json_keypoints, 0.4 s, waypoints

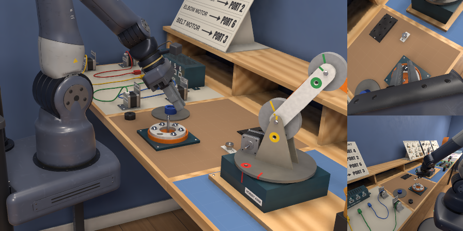R 350 -85 110, 36 -43 -83, -76 -64 0, 14. Camera -447 -1011 573, 60 71 -38, 77 -63 3
{"arm": {"points": [307.0, -34.0, 209.2, 363.2, -74.1, 109.5, 337.1, -96.0, 109.5]}}

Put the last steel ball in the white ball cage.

{"arm": {"points": [269.7, -6.1, 163.9, 321.2, -45.8, 62.1, 299.8, -63.9, 62.2]}}
